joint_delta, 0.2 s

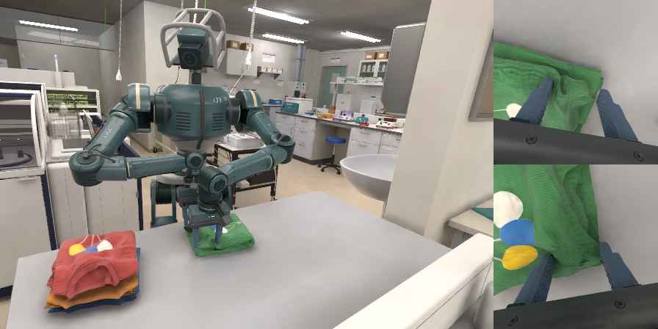R joints 59 27 -90 125 -131 93 93, 311 -47 842, 17 3 -98, 6 -100 -2, 56. L joints 73 4 -92 70 -96 85 70, 440 -40 842, -17 -1 -99, 5 -100 0, 56. Torso joints 412. Base. Camera 1150 -210 1292, -89 36 -27, 35 93 6

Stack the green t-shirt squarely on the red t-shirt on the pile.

R492526507508499465482500 L503474491467503520498500 B500500500
